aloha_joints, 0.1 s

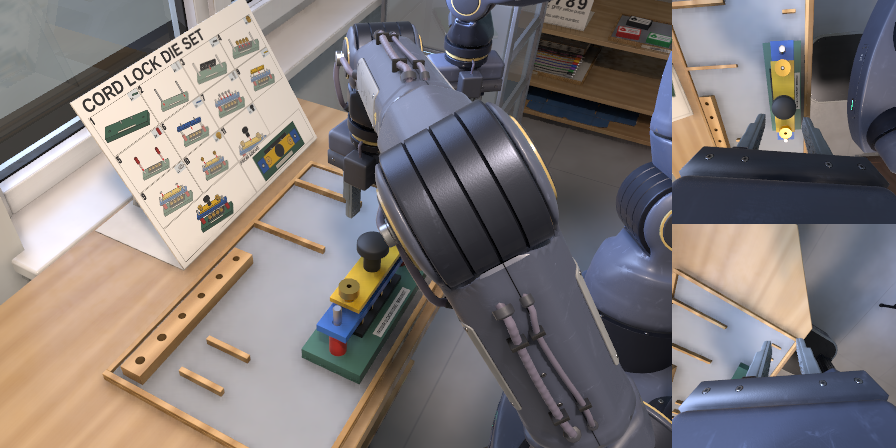R joints -22 9 -31 105 -17 65 52, 392 -307 161, 0 0 -100, -81 -59 0, 35. L joints -18 30 29 92 -29 78 -43, 395 -1 201, 1 0 -100, -99 16 -1, 52. Torso joints 424. Base. Camera 147 561 740, 35 -65 -67, -88 -47 0
[-0.312, 0.521, 0.511, 1.612, -0.503, 1.358, -0.756, 0.48, -0.385, 0.151, -0.541, 1.838, -0.296, 1.136, 0.912, 0.32, 0.424, 0.000, 0.000, 0.000]

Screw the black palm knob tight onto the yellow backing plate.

[-0.293, 0.435, 0.464, 1.624, -0.456, 1.393, -0.600, 0.48, -0.385, 0.151, -0.541, 1.837, -0.296, 1.136, 0.912, 0.32, 0.424, 0.000, 0.000, 0.000]
